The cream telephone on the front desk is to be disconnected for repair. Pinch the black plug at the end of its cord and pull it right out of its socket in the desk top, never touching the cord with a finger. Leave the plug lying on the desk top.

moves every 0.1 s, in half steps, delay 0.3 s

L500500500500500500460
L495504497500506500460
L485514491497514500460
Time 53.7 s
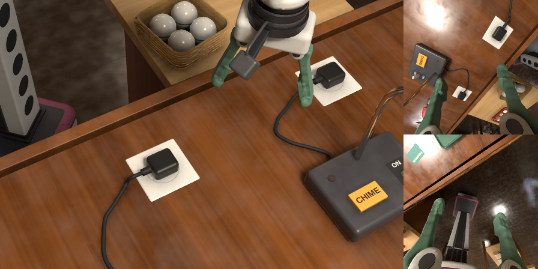C555 R348625348500600500403500523100e325589400 L525658380500600501403500523100e485606427

L476524486496524498500
L466530484494532499500
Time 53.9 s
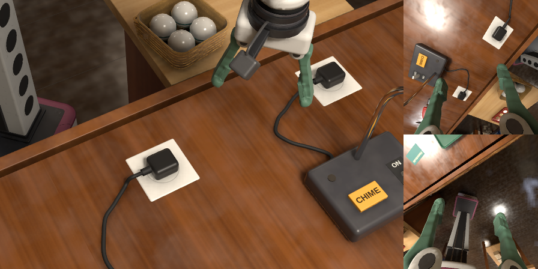C555 R348625348500600500403500523100e325589400 L525658380500600500403500523100e485606427

L458536483494534502464
L456540484494534502500
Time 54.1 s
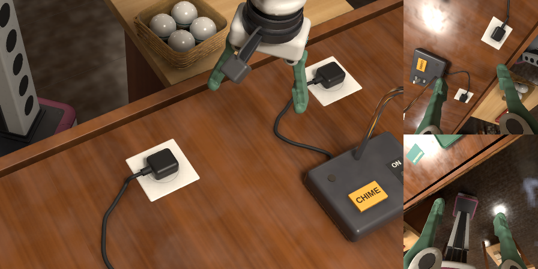C555 R348625348500600500403500522100e325589400 L522661378501600499406501533094e485603429

L455540486494536502500
L451542488494536505500
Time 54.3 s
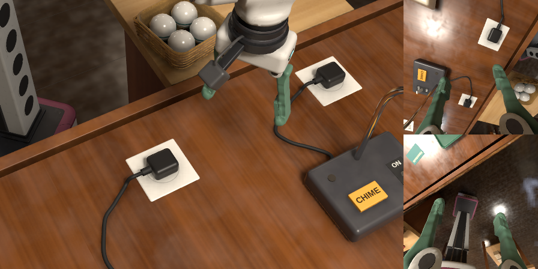C555 R348625348500600500403500522100e325589400 L519664377501600498409501542082e484602429

L447544492495534507500
L445544496495534507500
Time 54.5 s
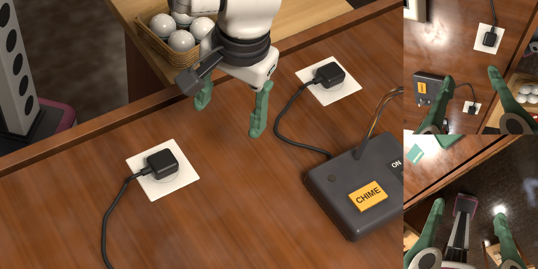C555 R348625348500600500403500522100e325589400 L514669375499600496416502554064e484599430

L446542498495534507500
L450540499495530507500
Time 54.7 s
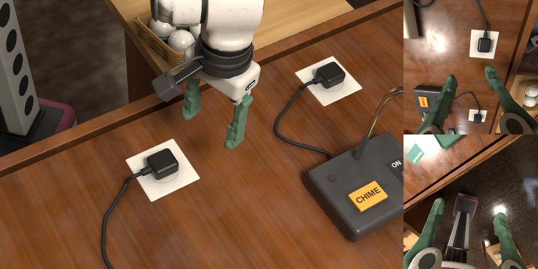C555 R348625348500600500403500523100e325589400 L507675374496600494426501567058e484598430

L457534502497524505500
L466524502497518505500
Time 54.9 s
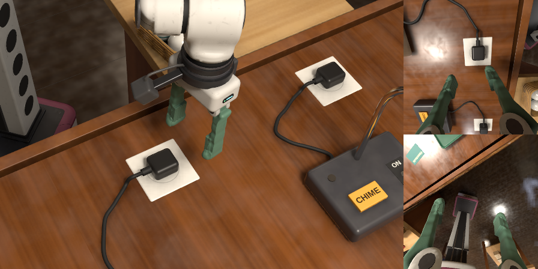C555 R348625348500600500403500522100e325589400 L501680374493600494436500576058e484599430

L478514502497510503500
L493506501498504501500
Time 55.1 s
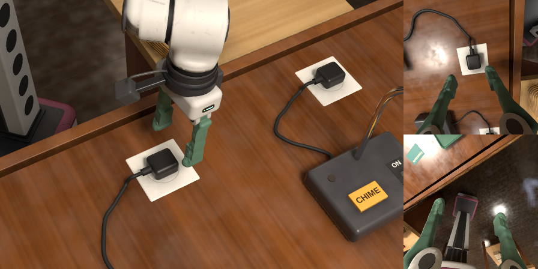C555 R348625348500600500403500522100e325589400 L497683374491599493442500581058e485600431

hold
hold
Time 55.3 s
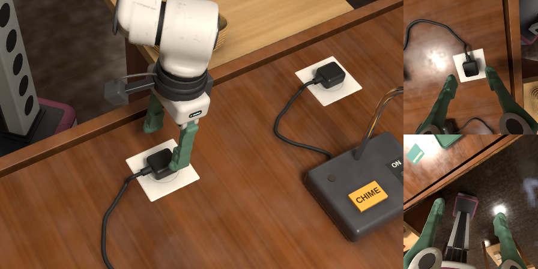C555 R348625348500600500403500522100e325589400 L493685374489599493447500585058e485602432

L500502500
L499520498
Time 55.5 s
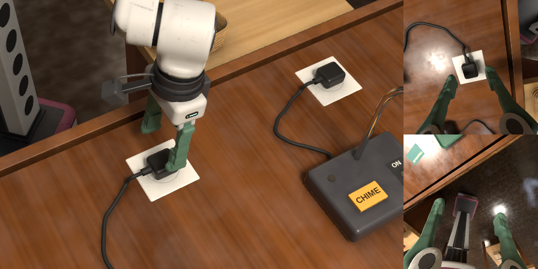C555 R348625348500600500403500522100e325589400 L493685374488599492447500585058e485602432

L497540497
L497546497
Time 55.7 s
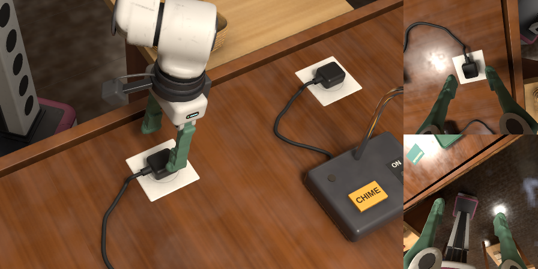C555 R348625348500600500403500522100e325589400 L493685374488599492447500585058e485603432

L499540498
L500528500
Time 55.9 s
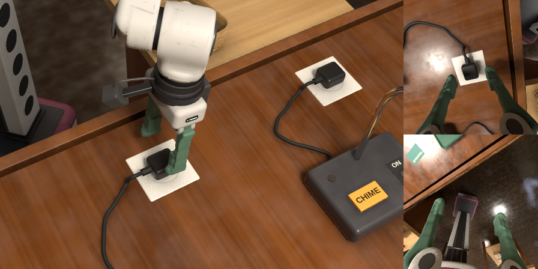C555 R348625348500600500403500523100e325589400 L493690374488599493447500585058e487612434

L500516500
hold
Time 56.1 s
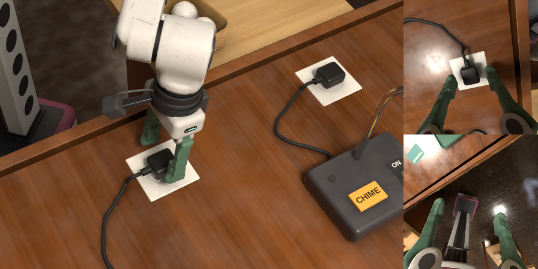C555 R348625348500600500403500522100e325589400 L493693374488599493447500585058e488616435

hold
hold
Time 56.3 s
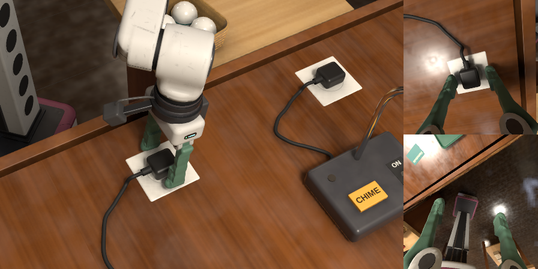C555 R348625348500600500403500522100e325589400 L493696374488599493447500585058e488621436

hold
L500500500500500500460
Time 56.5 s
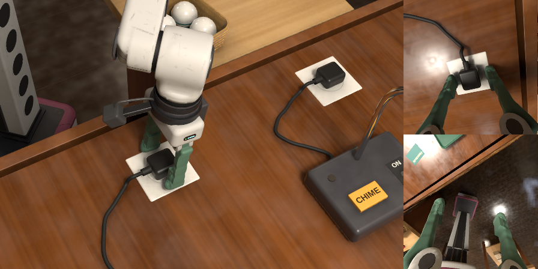C555 R348625348500600500403500522100e325589400 L493696374488599492447500585058e487622436

L500500500500500500460
L498500501500500500460
hold
L500498500500500500460
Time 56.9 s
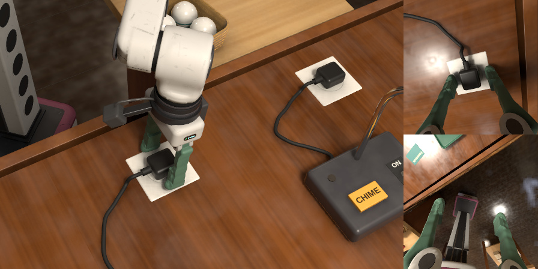C555 R348625348500600500403500523100e325589400 L493697373488599492447500585058e487622436

L500498500500500500460
L500500500500500500462
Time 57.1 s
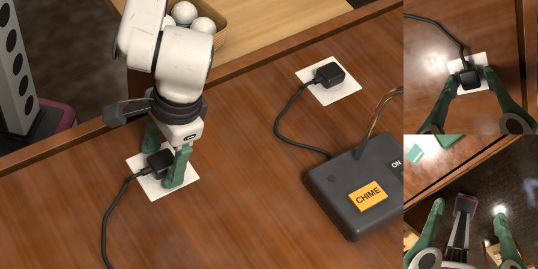C555 R348625348500600500403500523100e325589400 L493697374488599492447500585046e487622436

hold
hold
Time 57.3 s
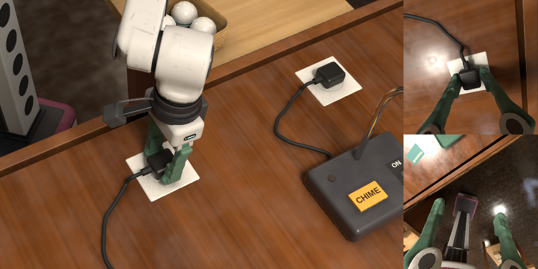C555 R348625348500600500403500523100e325589400 L493696373488599492447500585036e487622436

hold
L500494503
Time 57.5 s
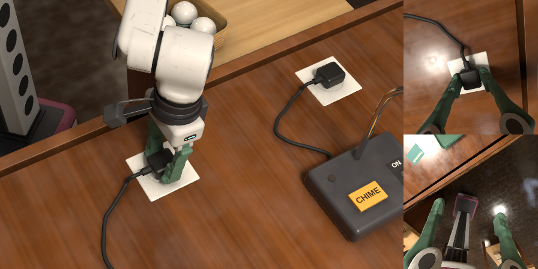C555 R348625348500600500403500522100e325589400 L493696373488599492447500585035e487622436

L500482503
L498470501
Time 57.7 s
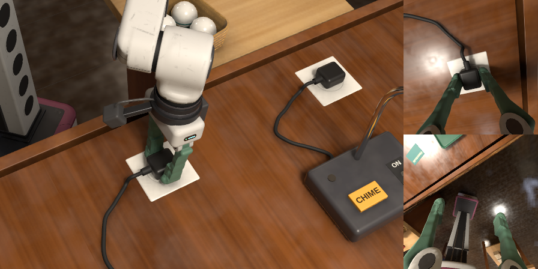C555 R348625348500600500403500522100e325589400 L493696373488599492447500585034e487622436

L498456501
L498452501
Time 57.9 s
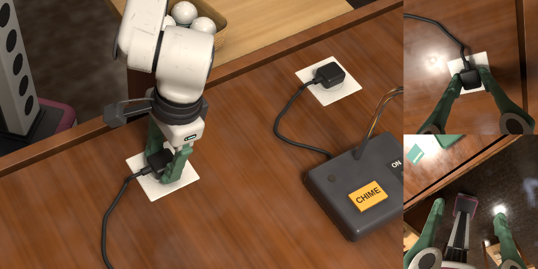C555 R348626347500600500403500523100e325589400 L493696373488599492447500585034e487622436

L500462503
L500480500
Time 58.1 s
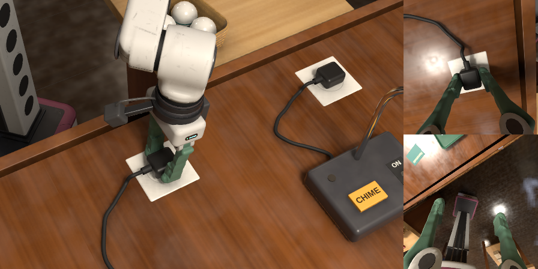C555 R349626347500600500403500522100e325589400 L493695373487599493447499585034e488619436

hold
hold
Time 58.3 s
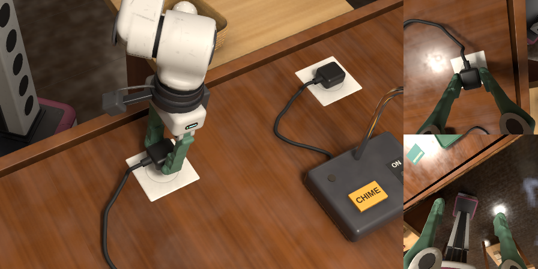C555 R348625348500600500403500522100e325589400 L493689374488599492447500585036e487613435

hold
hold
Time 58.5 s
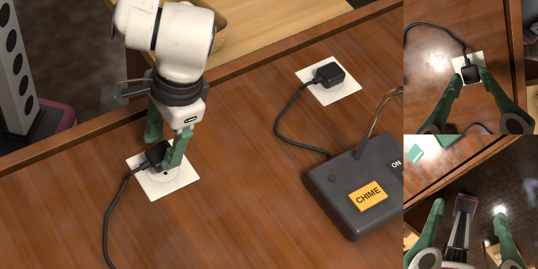C555 R348625348500600500403500522100e325589400 L493688374488599492447500585036e487608434

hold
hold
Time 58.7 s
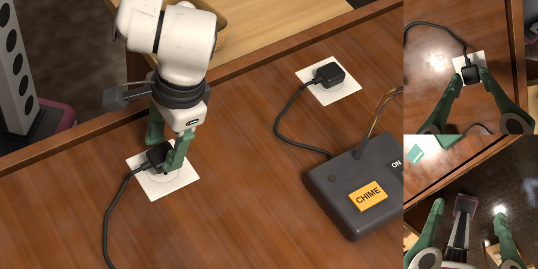C555 R348625347500600500403500522100e325589400 L494688373488599493447500585036e487609434

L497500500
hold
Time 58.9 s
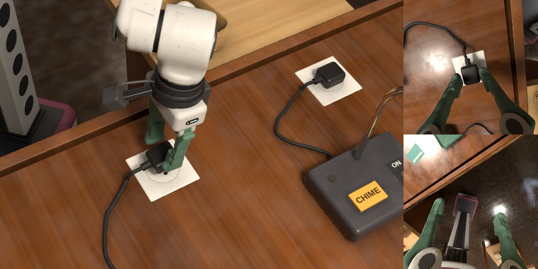C555 R348625348500600500403500522100e325589400 L493688374488599492447500585036e487609434

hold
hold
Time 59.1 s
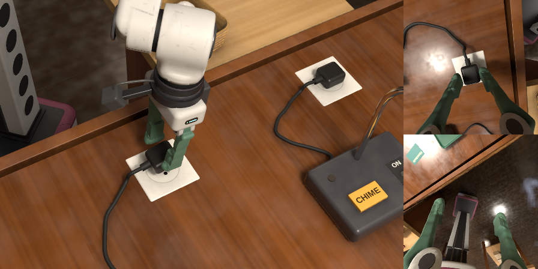C555 R348625348500600500403500522100e325589400 L493688374488599492447500585036e487609434

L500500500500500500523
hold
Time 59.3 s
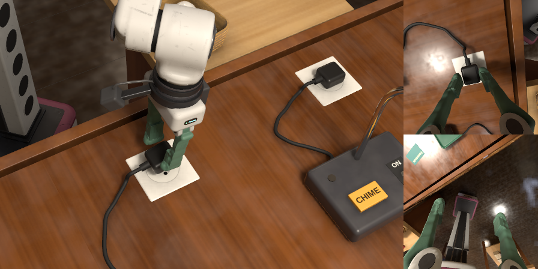C555 R348625348500600500403500523100e325589400 L493688374488599492447500585035e487608434

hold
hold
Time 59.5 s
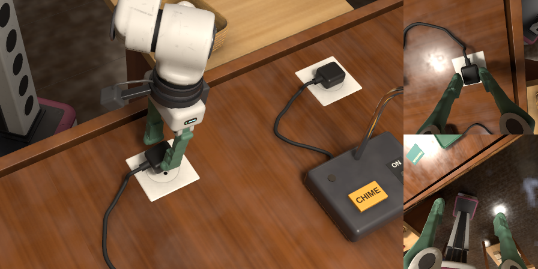C555 R348625348500600500403500523100e325589400 L493688374488599492447500585034e487608434

hold
hold
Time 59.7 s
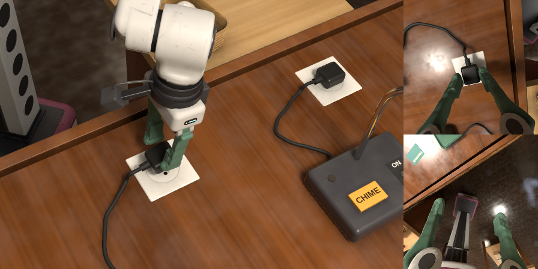C555 R348625348500600500403500523100e325589400 L493688374488599493447500585034e487609434

hold
hold
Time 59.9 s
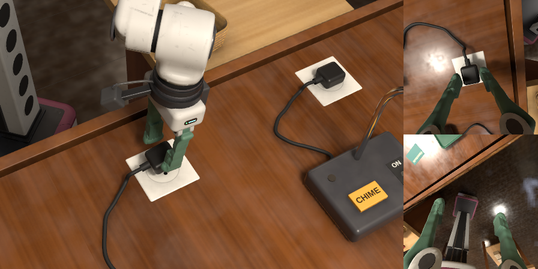C555 R348625348500600500403500523100e325589400 L493688374488599493447500585041e487609434

L498504501502498499500
L497516503503498495500
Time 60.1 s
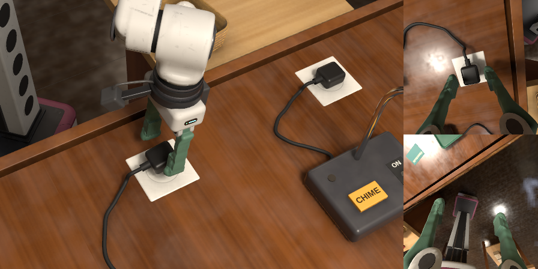C555 R348625348500600500403500523100e325589400 L493688373488599492447500585057e487609434

L497520500505498493500
L496516498503498495500
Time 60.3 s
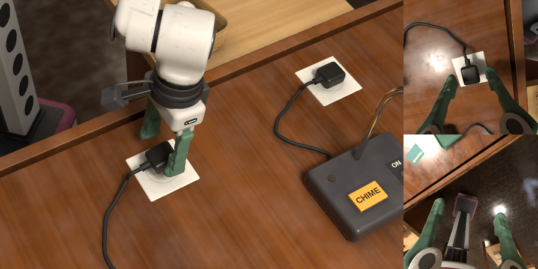C555 R348625348500600500403500523100e325589400 L493688374488599493447500585058e487609434

hold
L497502500
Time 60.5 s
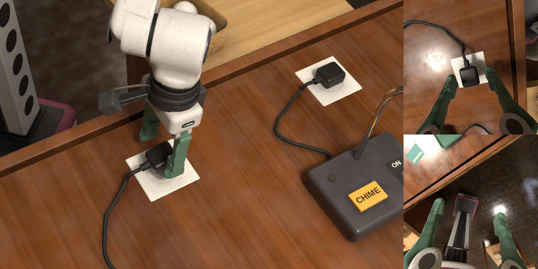C555 R348625348500600500403500522100e325589400 L493690374491599494446500584058e487612434

L500500500
hold
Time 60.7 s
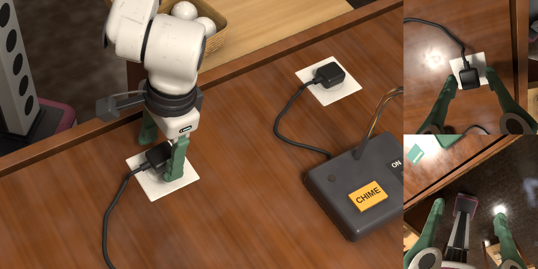C555 R348625348500600500403500522100e325589400 L492692374492600495446500584058e487616435

hold
hold
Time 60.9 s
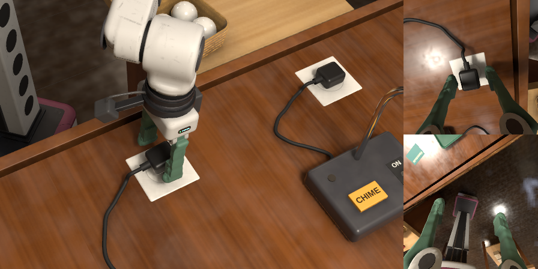C555 R348625348500600500403500522100e325589400 L492692373492600495446500584058e487617435

hold
L501500502
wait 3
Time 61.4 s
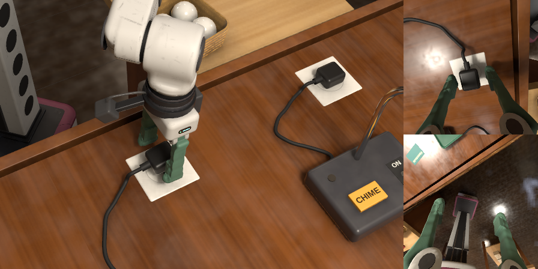C555 R348625348500600500403500522100e325589400 L492692373492600495446500584058e487617435

L500500500500500500460
L500500500500500500460
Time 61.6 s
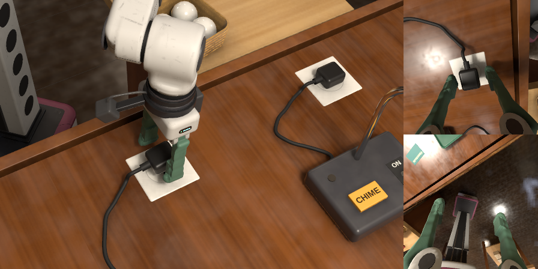C555 R348625348500600500403500522100e325589400 L493692374492600495446500584058e487617435

L498500501500500500460
hold
L500500500500500500460
L500500500500500500460
L500500500500500500460
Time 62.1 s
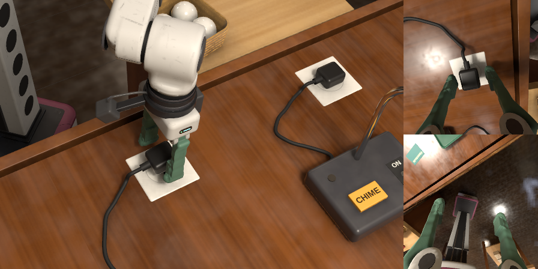C555 R348625348500600500403500522100e325589400 L493692374492600495446500584052e487617435

hold
hold
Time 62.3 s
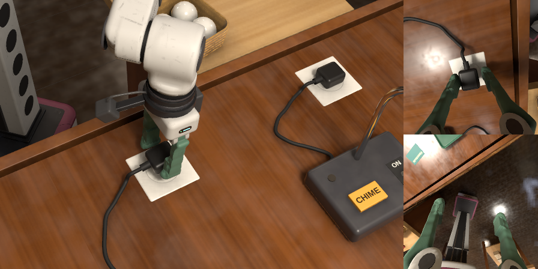C555 R348625348500600500403500522100e325589400 L493692374492600495446500584040e487617435

hold
L500494500
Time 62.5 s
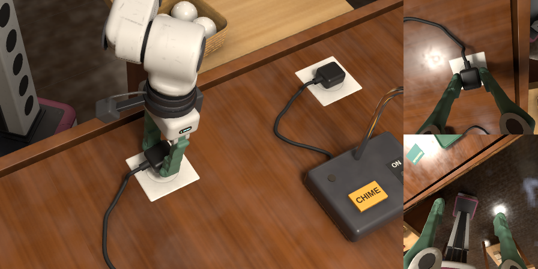C555 R348625348500600500403500522100e325589400 L493692374492600495446500584035e487617435

L500488500
L498482501
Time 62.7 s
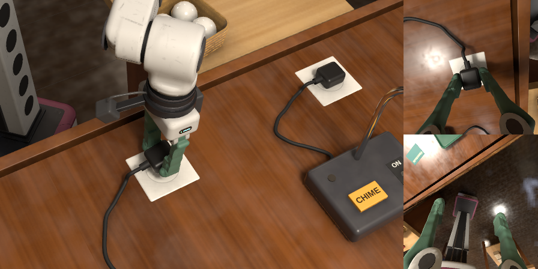C555 R348625348500600500403500522100e325589400 L493692374492600495446500584035e487617435

L498478501
L500482500
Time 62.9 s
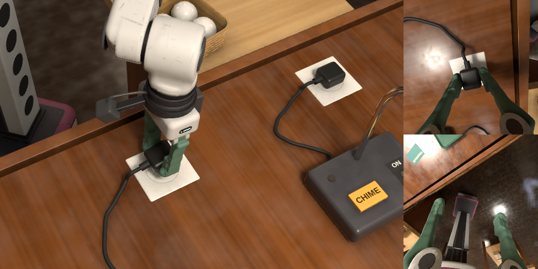C555 R348625348500600500403500522100e325589400 L493692374492600495446500584034e487616435

hold
hold
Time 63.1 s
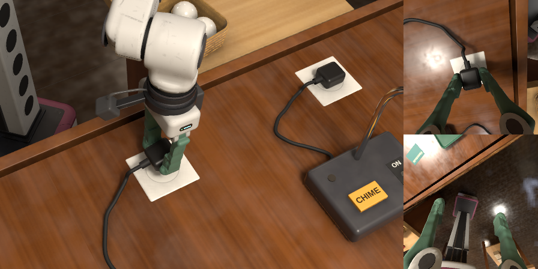C555 R348625348500600500403500522100e325589400 L493690374492600495446500584034e487613434

hold
L483498496500490500500
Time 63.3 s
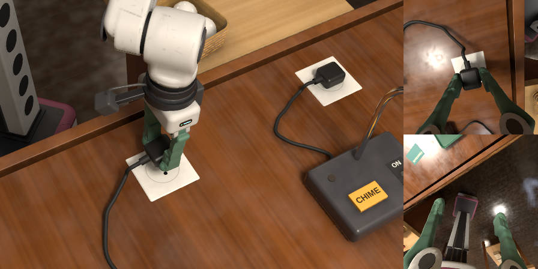C555 R348625348500600500403500522100e325589400 L493688374492600495446500584034e487610434

L465498490500480500500
L455498486500474500500
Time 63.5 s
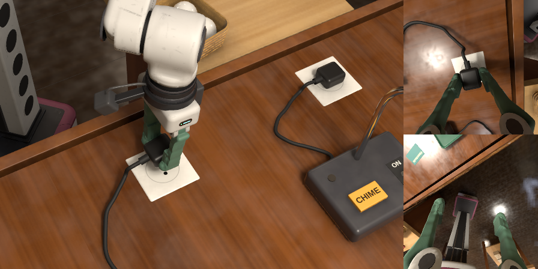C555 R348625348500600500403500522100e325589400 L493688373492600495446500584034e487610434

L449500485500472500500
L449504485500472500500
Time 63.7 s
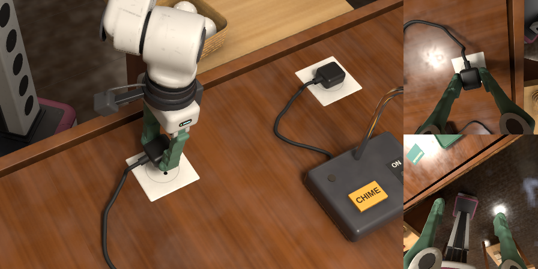C555 R348625348500600500403500522100e325589400 L491688373492600495443500582034e487610434

L452508485501472502500
L459514485501476502500
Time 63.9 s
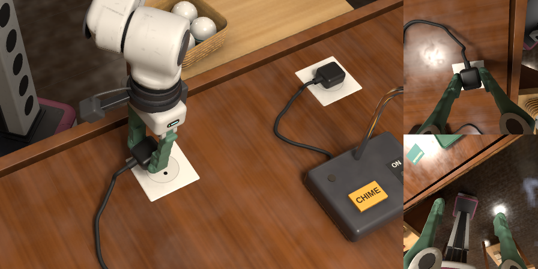C555 R348625348500600500403500522100e325589400 L485688371494600494433500575034e487613433

L470518489500480500500
L482516494498488501500
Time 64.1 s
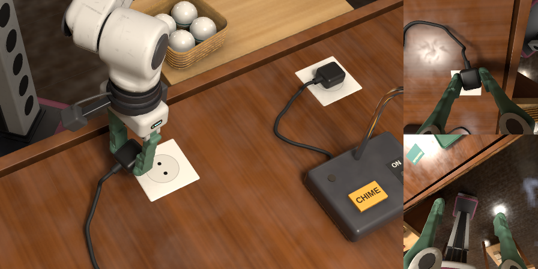C555 R348625348500600500403500523100e325589400 L481688370494600494428500569034e487615433

L492510499498494501500
L497504500500498500500
